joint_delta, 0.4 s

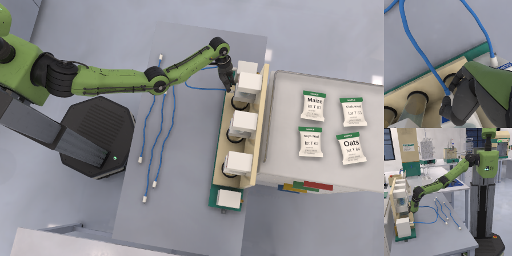R joints 42 47 44 -94 -76, 385 -691 170, -63 -69 -36, 37 14 -92, 2, tips 20 34 106, 18 59 108, 6 45 63, -10 43 56. Torso joints 704. Base. Camera -109 -754 1533, 20 10 -97, 43 -90 -1

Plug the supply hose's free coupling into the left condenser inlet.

R482504520506485498t502521487i505479485m500500500r500500500 B500500500
